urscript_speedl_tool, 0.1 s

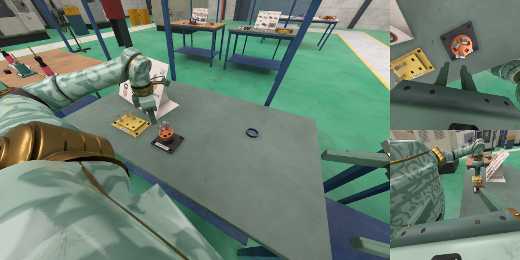R 218 196 65, -93 19 30, 30 -7 95, 110. L -173 354 403, 1 100 0, 39 0 -92, 27. Camera 504, 0 72 69, 100 0 0

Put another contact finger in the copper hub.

speedl(in_tool([0.000, 0.000, 0.000, 0.00, 0.00, 0.00]), a=5) # right
rq_move(0) # right
speedl(in_tool([-0.144, -0.238, 0.014, 0.01, -0.06, 1.20]), a=5) # left
rq_move(192) # left
